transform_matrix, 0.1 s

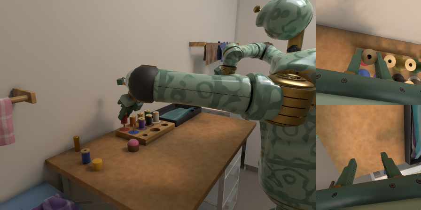R 387 -205 1002, 14 0 -99, 99 -1 14, 55. L 686 168 952, 58 -1 -81, -2 -100 0, 29. Base. Camera 48 774 1238, 58 -77 -26, -80 -60 -1
right matrix: 0.007 0.990 0.139 0.387 1.000 -0.008 0.005 -0.205 0.006 0.139 -0.990 1.002; gripper: 0.055
left matrix: 0.813 -0.018 0.582 0.686 -0.016 -1.000 -0.008 0.168 0.582 -0.003 -0.813 0.952; gripper: 0.029
base: 0.000 0.000 0.000

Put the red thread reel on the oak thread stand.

right matrix: 0.007 0.990 0.141 0.387 1.000 -0.008 0.005 -0.205 0.006 0.141 -0.990 1.002
left matrix: 0.812 -0.018 0.583 0.687 -0.016 -1.000 -0.009 0.168 0.583 -0.002 -0.812 0.947; gripper: 0.000
